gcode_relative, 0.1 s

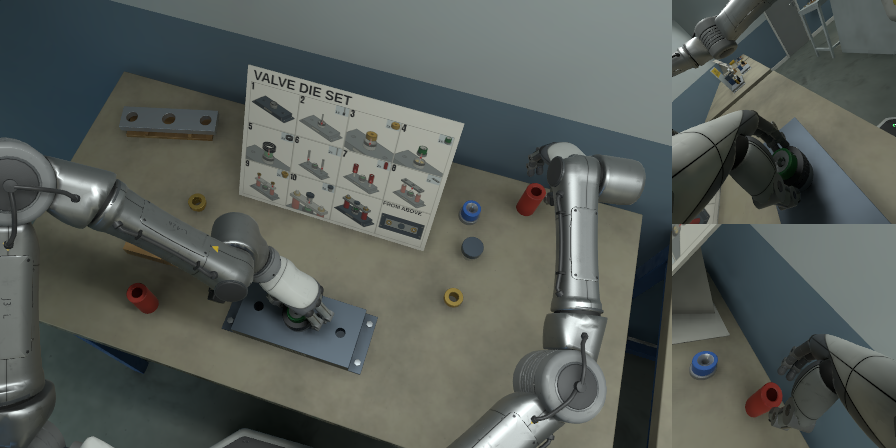R 825 -451 109, 0 0 -100, 90 44 0, 49, tips 13 18 134, 26 83 136, 7 83 136, -11 43 71. L 453 -48 74, 0 0 -100, 17 99 0, 58, tips 12 -13 135, 25 -88 136, 7 -87 136, -10 -43 71. Base. Camera 174 -202 1157, 40 11 -91, 26 -97 -1

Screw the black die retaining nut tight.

T1 G91 G1 X0.0 Y0.0 Z0.0 A0.0 B0.0 C0.0 S48.8
T2 G91 G1 X0.0 Y0.0 Z0.0 A0.0 B0.0 C0.0 S56.1
T2 M100 (index) 0.0 1.5 0.0
T2 M100 (middle) 0.0 2.5 0.0
